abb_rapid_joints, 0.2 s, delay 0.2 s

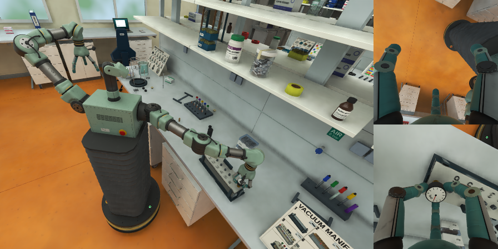R joints 88 129 -91 38 -122 108 24, -202 -798 1038, 0 0 -100, 87 50 0, 35, tips 0 -26 145, 23 12 145, -22 12 146. L joints 0 140 25 104 -73 115 -99, 318 319 1367, 0 0 -100, 0 -100 0, 142, tips 0 82 147, 71 -41 147, -71 -41 147. Torso joints 445. Base. Camera -778 -432 1903, 77 0 -64, 9 -99 11
T_ROB_R: MoveAbsJ [87.8,129.1,-91.1,38.1,-121.7,108.5,24.4], vmax, fine, tool0;
T_ROB_R: g_MoveTo 35.5;
T_ROB_R: Set_thumb [0.0,-25.7,145.5];
T_ROB_R: Set_index [22.9,12.4,145.4];
T_ROB_R: Set_middle [-22.3,12.4,145.8];
T_ROB_L: MoveAbsJ [-0.3,140.4,25.4,104.5,-73.4,115.0,-99.4], vmax, fine, tool0;
T_ROB_L: g_MoveTo 142.1;
T_ROB_L: Set_thumb [0.0,82.0,146.6];
T_ROB_L: Set_index [71.1,-41.0,146.5];
T_ROB_L: Set_middle [-71.1,-41.0,146.5];
Set_torso [444.9];
Set_base [0.0,0.0,0.0];

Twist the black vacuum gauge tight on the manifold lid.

T_ROB_R: MoveAbsJ [90.6,129.3,-87.9,38.8,-128.6,111.4,79.9], vmax, fine, tool0;
T_ROB_R: g_MoveTo 20.8;
T_ROB_R: Set_thumb [0.0,-11.7,139.5];
T_ROB_R: Set_index [0.4,3.4,134.5];
T_ROB_R: Set_middle [-0.4,1.1,134.8];
T_ROB_L: MoveAbsJ [-0.4,140.1,25.4,104.9,-73.4,114.6,-98.9], vmax, fine, tool0;
Set_torso [446.9];
Set_base [0.1,0.0,0.0];
